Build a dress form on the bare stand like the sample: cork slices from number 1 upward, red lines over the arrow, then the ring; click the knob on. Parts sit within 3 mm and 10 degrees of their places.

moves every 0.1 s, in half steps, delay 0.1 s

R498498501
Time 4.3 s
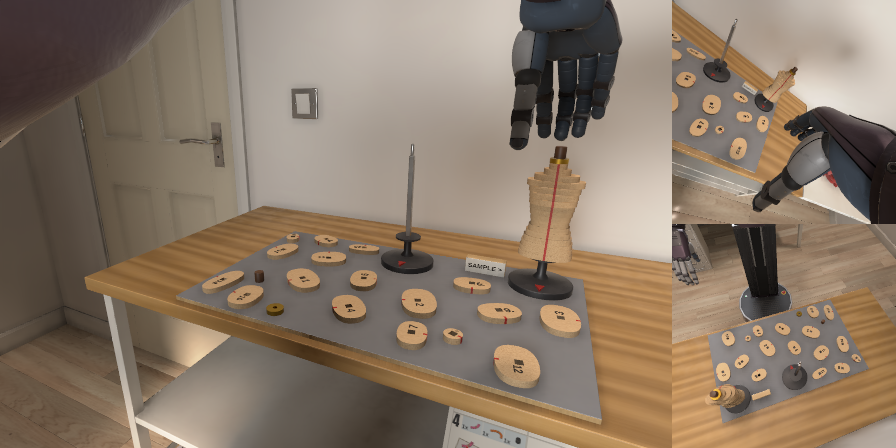C518 R543508341500600500563500578080t513490603i518589604m503590605r489590602l476588586e539468256

B503502502
B510507507
B521514514
B531521522
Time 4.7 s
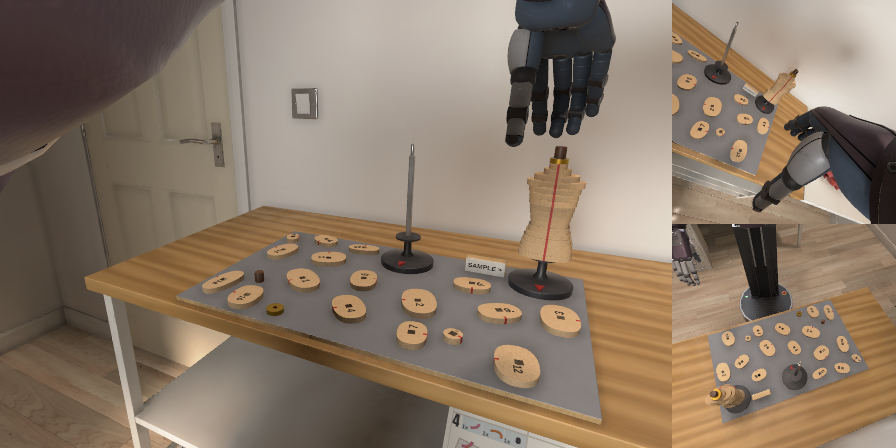C518 R543508344500600501562500578080t513490603i518589604m503590605r489590602l476588586e539468258

R499504512 B540528528
B547533533
B552537536
B555539539
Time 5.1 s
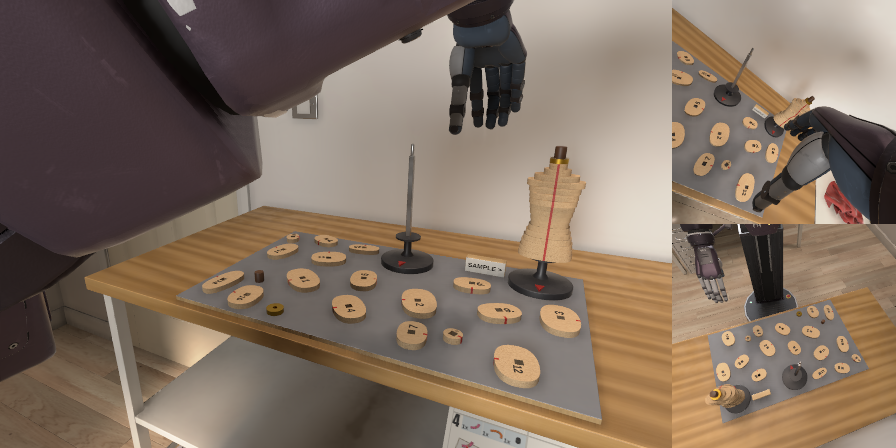C518 R537508375500600500555500583080t513490603i518589604m503590605r489590602l476588586e541468285

B556540539
B555538539
B550535536
B545532532
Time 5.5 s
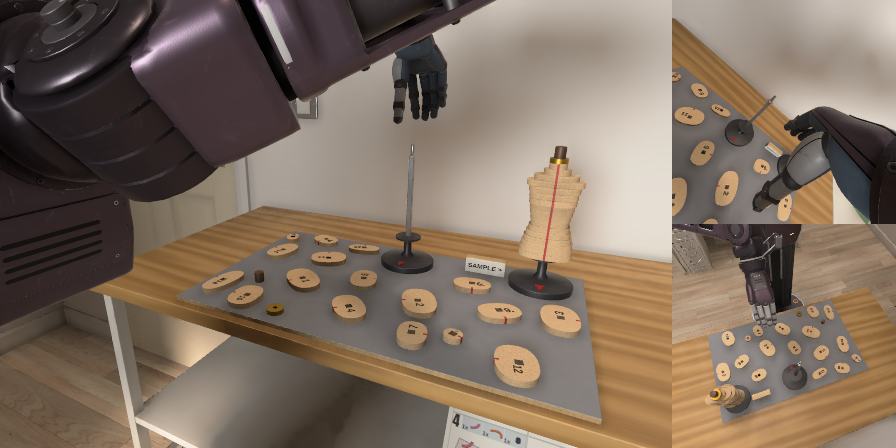C518 R526509415500600500546500589080t513490603i518589604m503590605r489590602l476588586e540468325

B538527526
B529520520
R497498496 B519512513
B508505506
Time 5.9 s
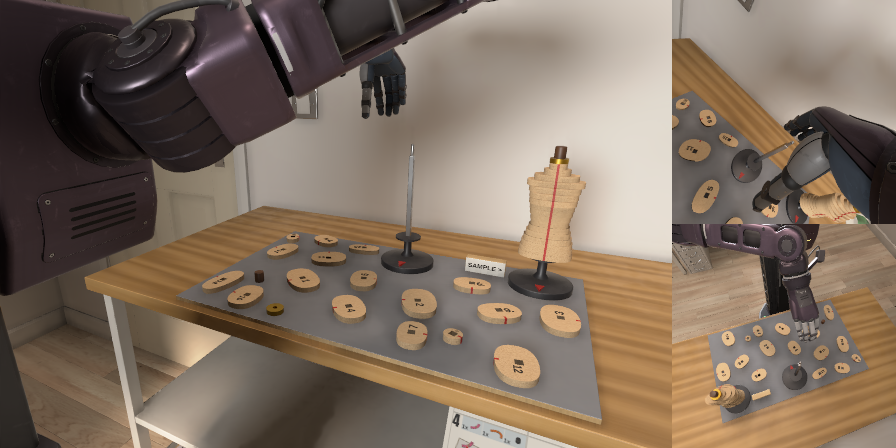C518 R516509440500600500539500592080t513490603i518589604m503590605r489590602l476588586e536468353

hold
hold
hold
hold
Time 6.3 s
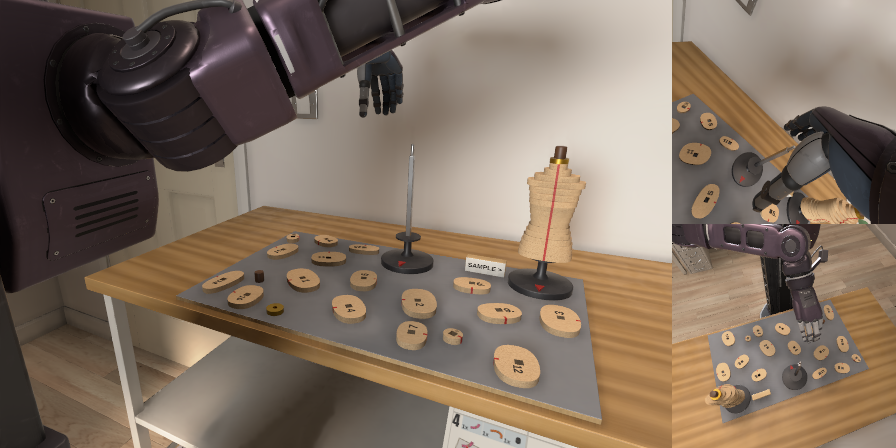C518 R516508440500600500539500592080t513490603i518589604m503590605r489590602l476588586e536468357

hold
hold
hold
hold
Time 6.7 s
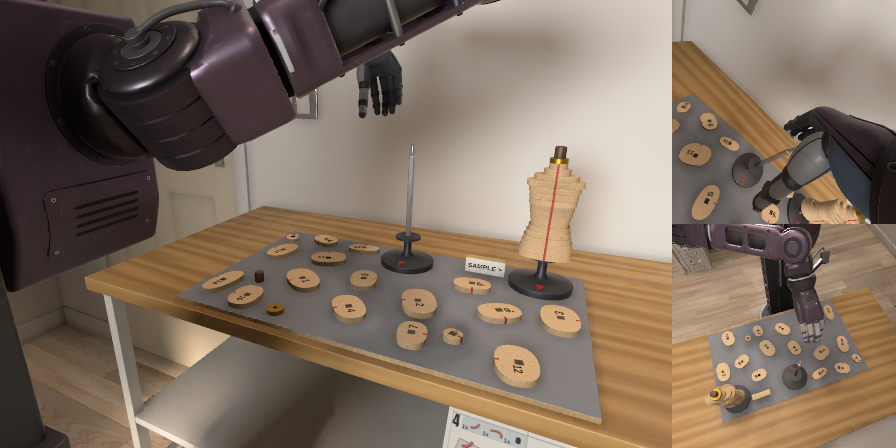C518 R516508440500600500539500592080t513490603i518589604m503590605r489590602l476588586e536468357

Ri499500500m500494500r500499500
Ri497500500m500472495r500483501l501493503
Ri496500500m501453477r501456489l503469505
Ri496500500m502458464r502448464l506449488
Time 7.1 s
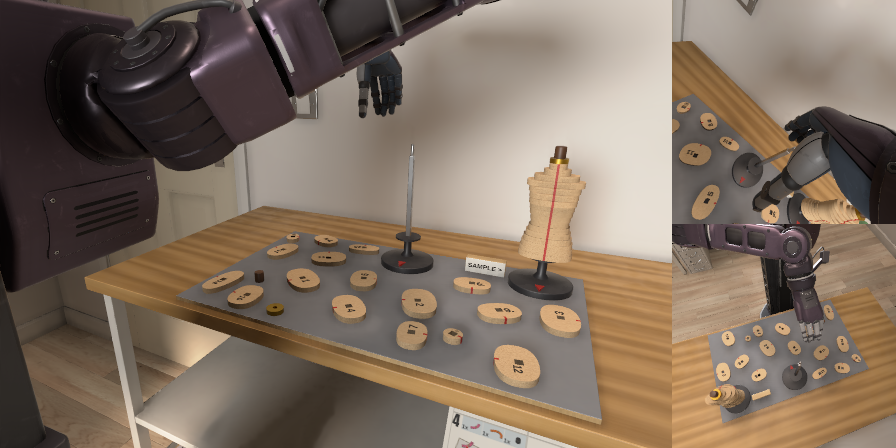C518 R516508441500600500539500592077t513490603i516589604m503570603r490578603l477583588e536468357

Rm502477467r502466456l505455464
Rr501488470l504479461
Rm500498493l500497477
Rm500500495r500500498l500500495
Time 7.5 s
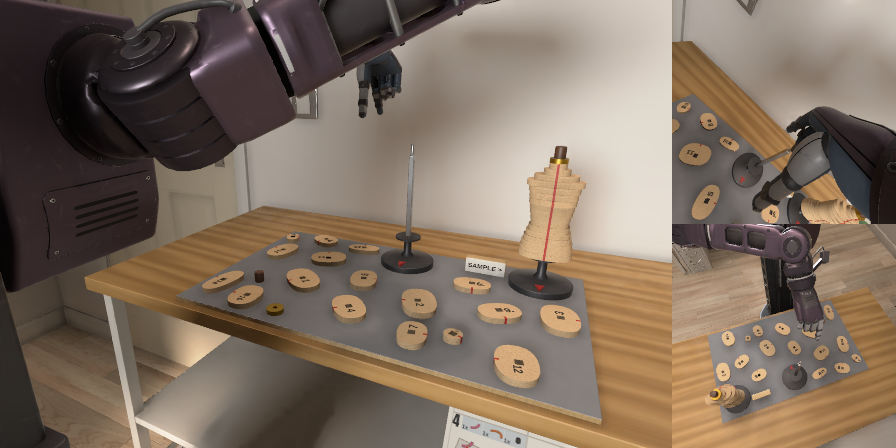C518 R516508440500600500539500592060t513489603i513589604m505536566r491533560l482532552e536468357

Rm500500497r500501496l500500498 E498501
E481508
Rr500500498 E451520
Rr500500499 E419534
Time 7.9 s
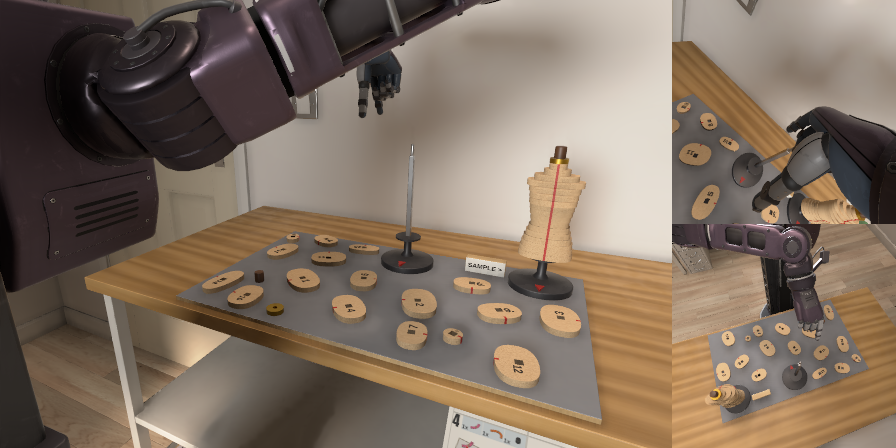C518 R516508441500600500539500592061t513489603i513589604m505537563r491534556l482532550e536468357

E398542
E399542
E422533
hold
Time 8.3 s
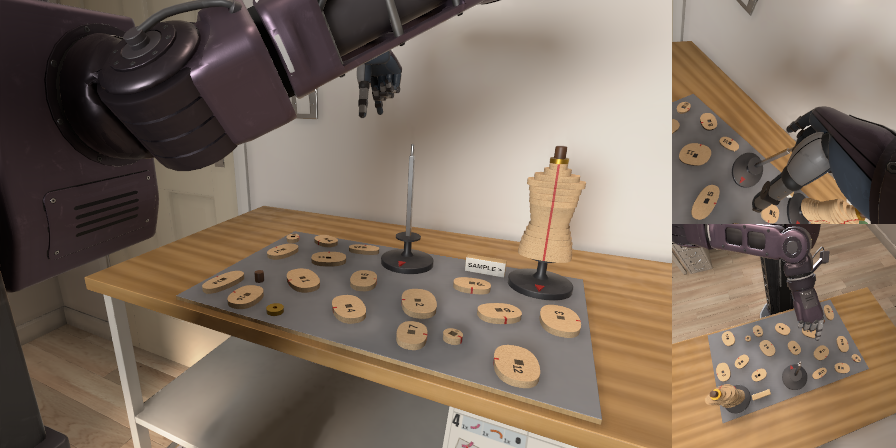C518 R516508440500600500539500592061t513489603i513589604m505537563r491534556l482532550e536468357

hold
hold
hold
hold
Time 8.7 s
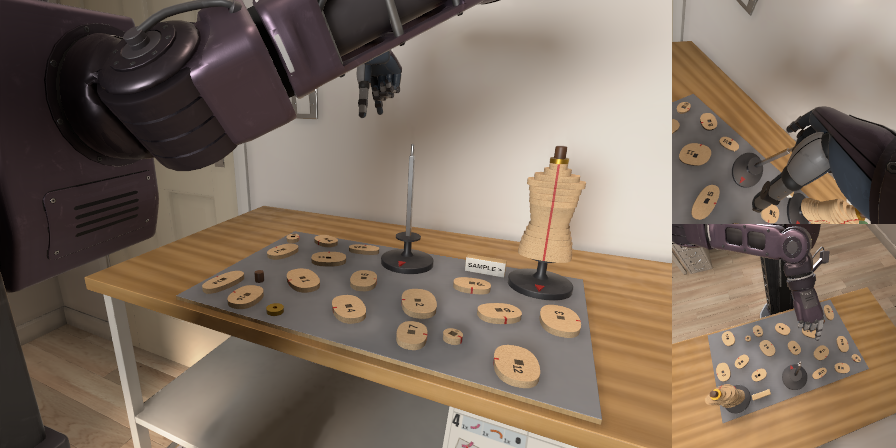C518 R516508440500600500539500592061t513489603i513589604m505537563r491534556l482532550e536468357

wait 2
R492504499498510510500
R484512500498522523500
R472526498493544545500
R462536495489564562500
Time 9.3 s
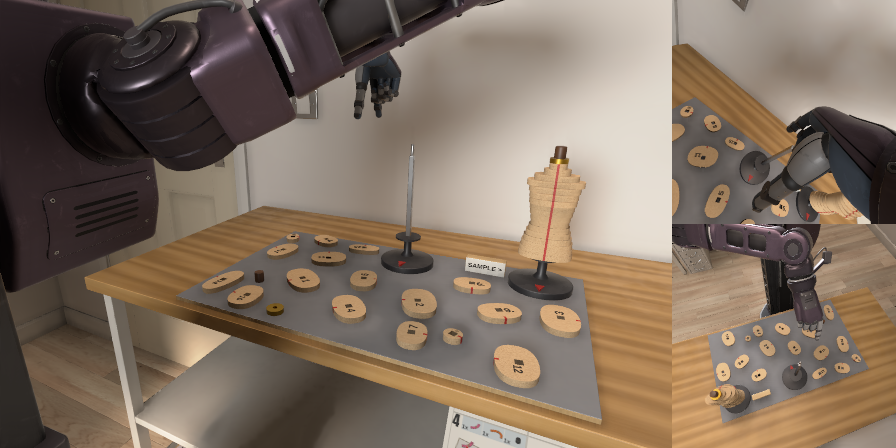C518 R514510440490600499547505588061t513489603i513589604m505537563r491534556l482532550e535468358

R454540495482580572500
R451540494479588575500e500512516
R448538494475590570500e500510516
R446536495471592569500e500512516
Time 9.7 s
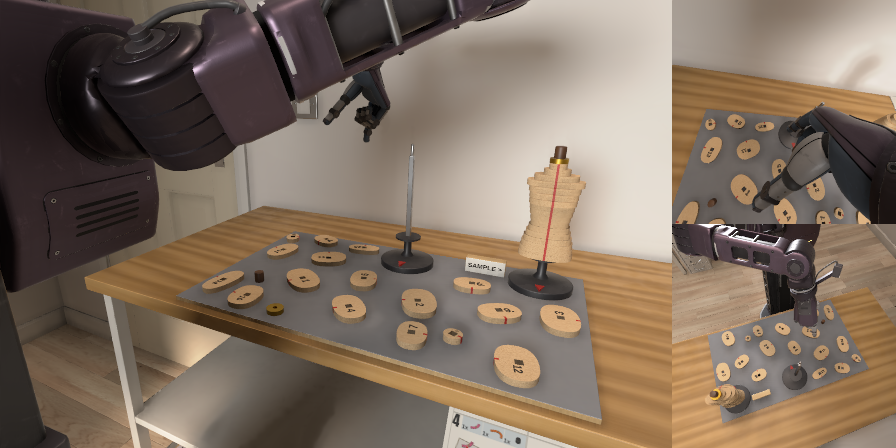C518 R503518440443581508575548546061t513489603i513589604m505537563r491534556l482532550e536471362

R446534495467594567500e500512516
R449532498465594564500
R450530500462596561500
R453528500460598558500
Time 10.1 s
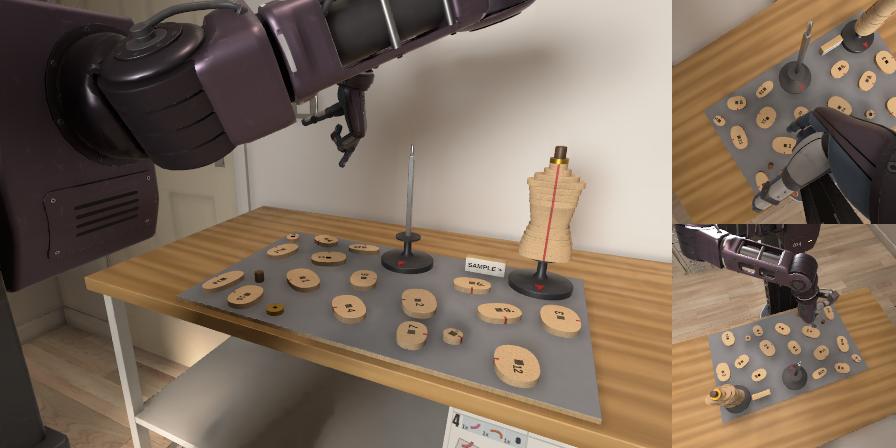C518 R493524440426557535557581487061t513489603i513589604m505537563r491534556l482532550e536474365

R456528503457598554500
R457526505456596553500e497504513
R457524508454596551500e496502514
R457522508453598553500e495500512
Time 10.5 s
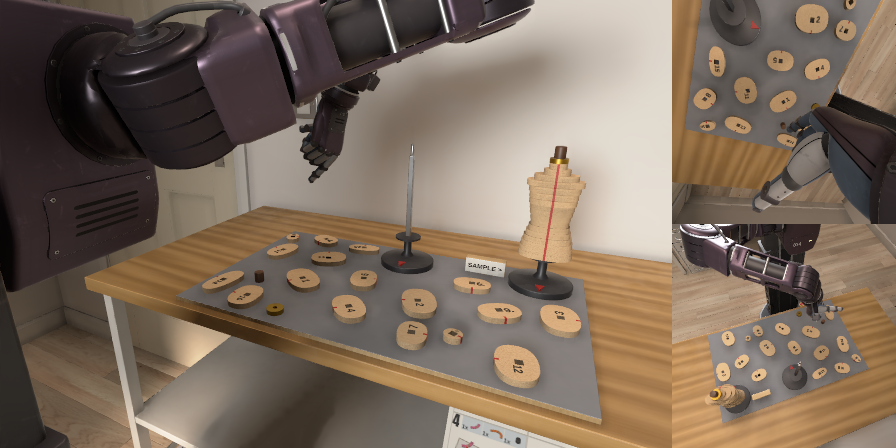C518 R486528442438547562510583446061t513489603i513589604m505537563r491534556l482532550e536476367

R457520508451596554500e495502512
R457518508450594555500
R454514507449592554500
R452512509447590555500t500505501i500492501
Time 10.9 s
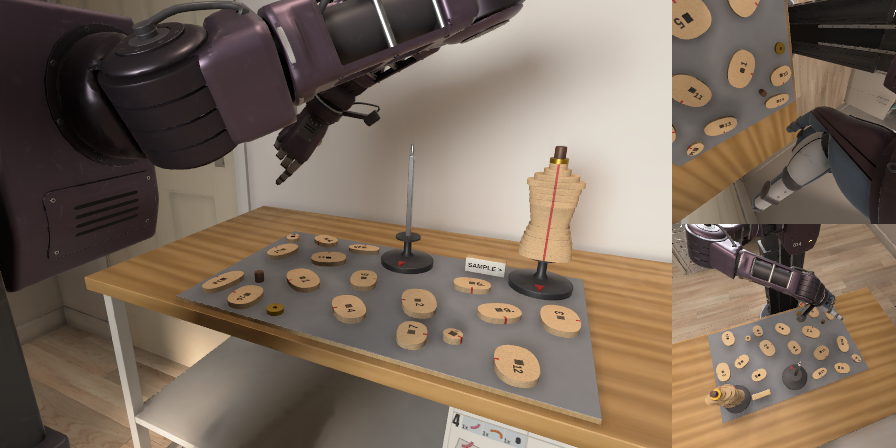C518 R478532444469555577438549439061t513489603i513589604m505537563r491534556l482532550e534475370

R448508510447590558500t500510501i500491501
R449506511445588559500t500508501i500492501
R452504511445588559500t500503500i500498500
R456504513447588558500t500510501i500489501m500500499r500500499l501500499
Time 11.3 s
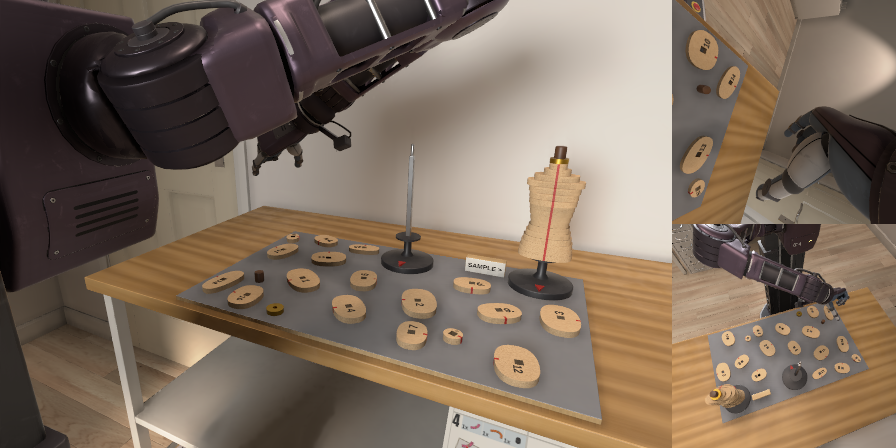C518 R470535446487574566402501480047t513498604i513579605m505537563r491534556l482532550e531473375

R459506513447588558500t500502500i500499500m501500500r500499500l501500500
R466510516447590555500i500502500
R476516515447594552500
R483520514448596547500t500498500
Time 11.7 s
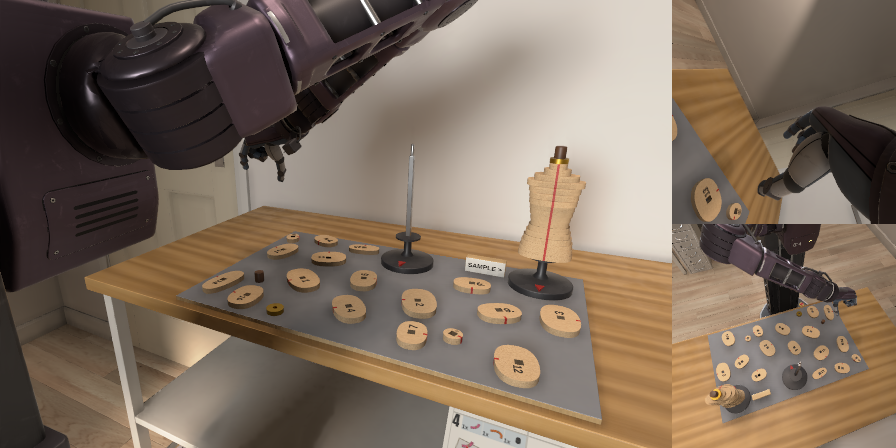C518 R464537448490589545411472535043t513501605i513578605m506536562r492533556l482532550e528470378

R492528512449598542500m499500500r500501500
R501534507451602538500
R509542498455604533500e477508532
R517548489457606526500e497542531
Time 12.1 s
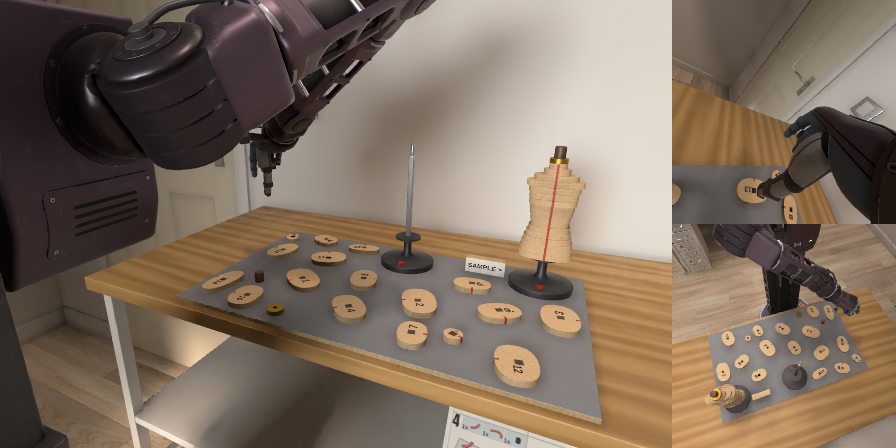C518 R463544450484597519471477593045t513500605i513579605m505536562r492534556l482532550e520467386

R523558475457608518500e500554534
R533566462459610511500e487544540
R544572447464612501500e470534546
R554574437471614493500e460526549
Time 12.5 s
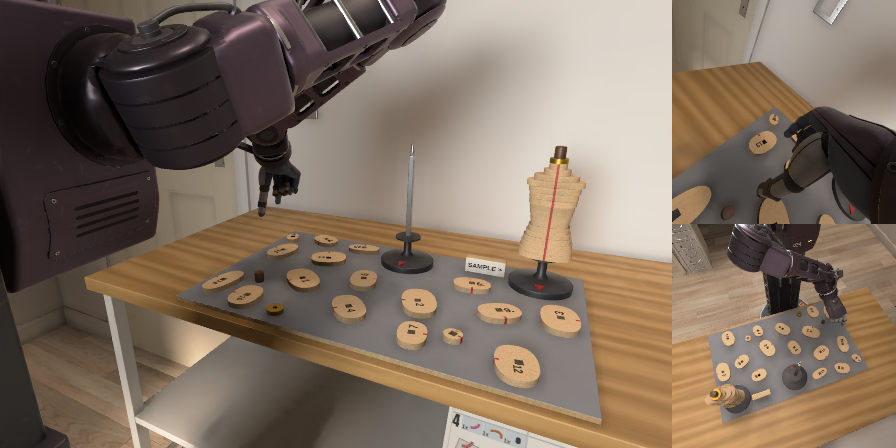C518 R470556443483598504543503590045t513500605i513579605m505536562r492534556l482532550e518475393

R563572432479608484500e456520547
R565566435485594479500e445512546
R554550446492570478500e453508537
R537530466496544483500e468506524
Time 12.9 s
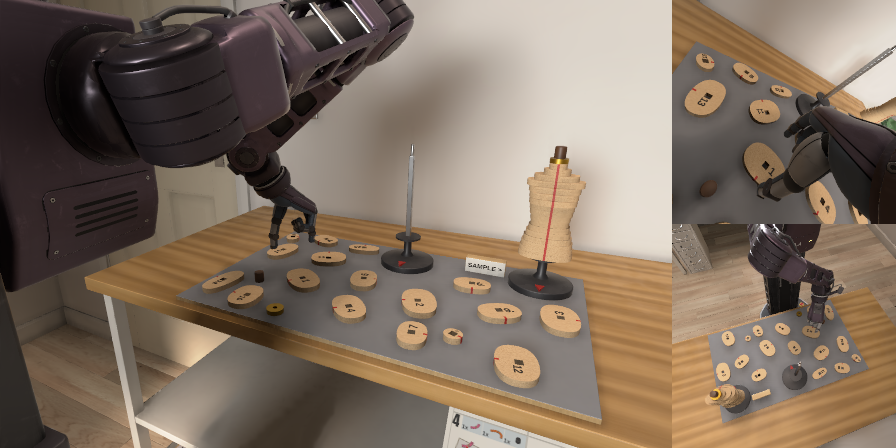C518 R481568431494600500586505551045t513500605i513579605m505536562r492534556l482532550e511478400

R519514482499522490500e486506512
Re490502506
hold
hold
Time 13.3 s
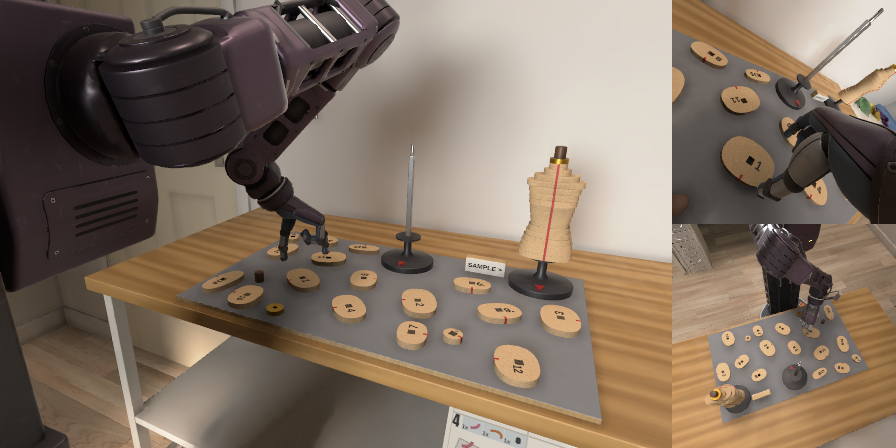C518 R485571428500600500592500538045t513500605i513579605m505536562r492534556l482532550e507479403

hold
hold
R496498501
hold
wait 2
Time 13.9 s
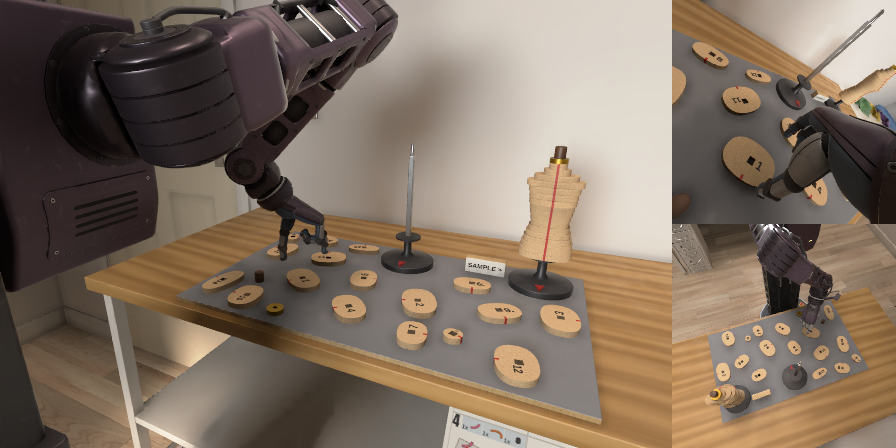C518 R485570428500600500592500539045t513500605i513579605m505536562r492534556l482532550e507479403

R495518507
R495538512
R494564515
R495572512
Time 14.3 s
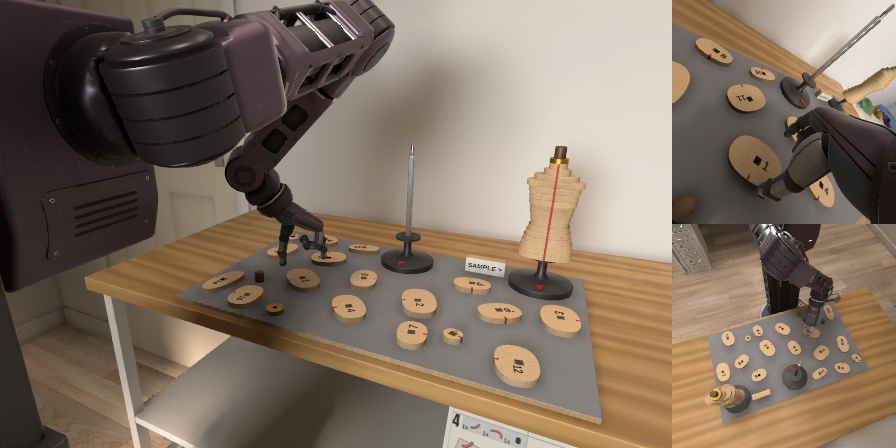C518 R484577430500600500592500539045t513500605i513579605m505536562r492534556l482532550e506484405

R495562507
R497542503
R497520500
hold
